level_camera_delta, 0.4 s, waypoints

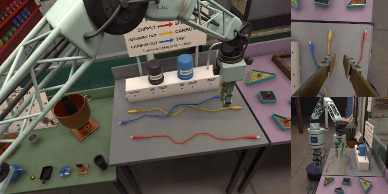R 266 694 602, 5 100 -2, -5 -2 -100, 28. Camera 832, -11 71 69, 99 15 0

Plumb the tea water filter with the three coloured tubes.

R578593554502503494500
